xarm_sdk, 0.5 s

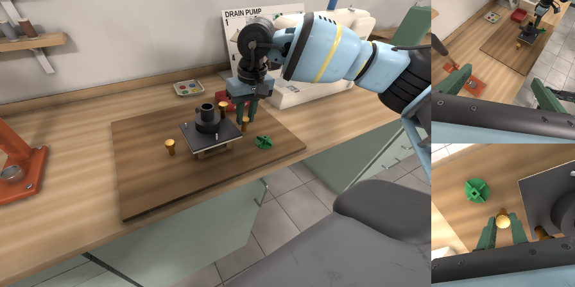R 528 -320 979, 0 0 -100, 15 99 0, 25. L 484 240 1274, 37 -65 -67, -92 -36 -16, 110. Base. Head -29 45. Camera 189 -39 1304, 62 -34 -70, -48 -88 0
right.set_servo_cartesian([528.3, -320.0, 978.6, 179.8, 0.1, 171.2])
right.set_gripper_position(193)
left.set_servo_cartesian([484.4, 240.1, 1273.6, -166.6, -46.8, -78.3])
left.set_gripper_position(850)
base.move(0.0, 0.0, 0.0)
head.move(-28.5, 44.7)

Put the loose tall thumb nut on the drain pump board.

right.set_servo_cartesian([528.9, -319.4, 958.7, 179.8, 0.1, 165.2])
right.set_gripper_position(155)
left.set_servo_cartesian([483.9, 240.4, 1274.4, -166.5, -46.8, -78.4])
base.move(0.1, 0.0, 0.0)
